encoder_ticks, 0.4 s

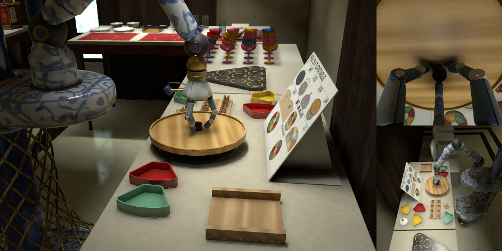R joints -4 44 0 107 0 29 -66, 506 30 77, 0 0 -100, 34 94 0, 42, tips 0 -29 147, 25 14 147, -25 14 146. Torso joints 576. Base. Camera 682 -1132 574, -16 91 -39, 99 16 -2
2004,2545,2049,3269,2046,2380,1297,42,0,-29,147,25,14,147,-25,14,146,576,0,0,2048

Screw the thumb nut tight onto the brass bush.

2096,2551,2163,3269,1892,2387,920,35,0,-23,147,19,12,147,-21,12,146,575,0,0,2048
